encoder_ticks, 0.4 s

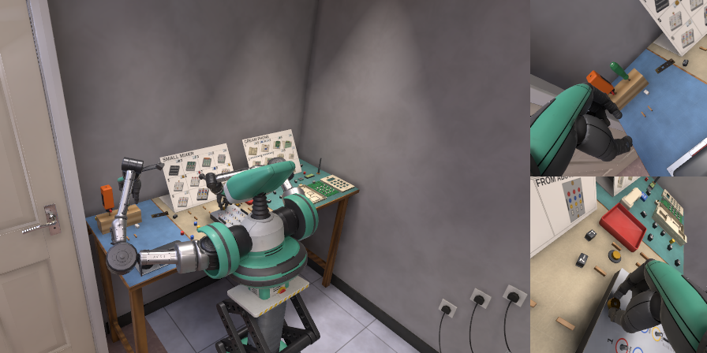R joints 121 25 -114 90 87 -104 145, 543 -155 48, 2 3 -100, 8 -100 -3, 5, tips 13 33 124, 15 61 125, 7 45 62, -10 43 56, -22 42 51. L joints 110 75 -56 107 90 -96 22, 472 329 291, 0 0 -100, -99 17 0, 18, tips 15 -24 125, 15 -70 125, 7 -43 74, -10 -40 66, -21 -39 60. Torso joints 189. Base. Camera -785 764 1065, 66 -60 -45, -63 -77 8
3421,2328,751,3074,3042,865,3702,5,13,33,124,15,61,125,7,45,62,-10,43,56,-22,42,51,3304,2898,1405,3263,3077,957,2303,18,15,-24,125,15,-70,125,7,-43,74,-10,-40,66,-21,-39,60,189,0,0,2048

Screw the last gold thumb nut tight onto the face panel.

3410,2222,681,2850,3278,809,3930,0,19,45,120,17,51,122,7,45,63,-11,43,56,-21,41,51,3298,2899,1402,3265,3076,963,2303,18,15,-24,125,15,-70,125,7,-44,74,-10,-41,66,-21,-39,60,191,0,0,2048
